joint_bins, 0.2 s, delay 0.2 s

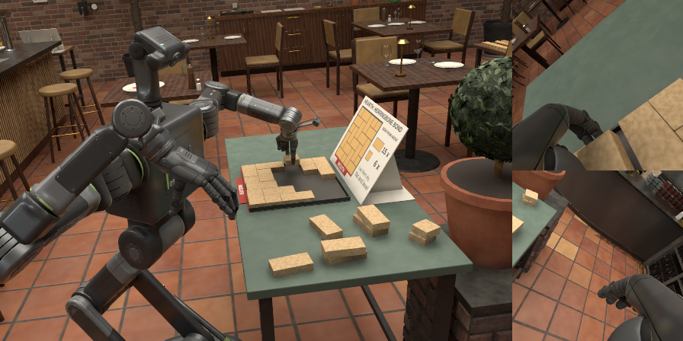R joints 108 81 -59 128 -78 91 -149, 330 -289 350, 0 0 -100, 94 35 0, 96, tips 15 -12 123, 21 106 124, 4 106 125, -13 107 122, -28 104 102. L joints 94 115 -108 114 51 -94 123, 156 648 60, 1 0 -100, 51 -86 1, 51, tips 15 -14 124, 24 -80 125, 6 -80 125, -10 -42 56, -22 -42 51. Torso joints 268. Base. Camera 784 -969 783, -40 82 -41, 91 41 -7

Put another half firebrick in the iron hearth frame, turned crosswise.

128 128 128 128 128 128 128 255 128 128 128 128 128 128 128 128 128 128 128 128 128 128 128 128 127 125 127 128 130 130 97 128 128 128 128 128 128 128 128 128 128 128 128 128 128 128 128 128 128 128
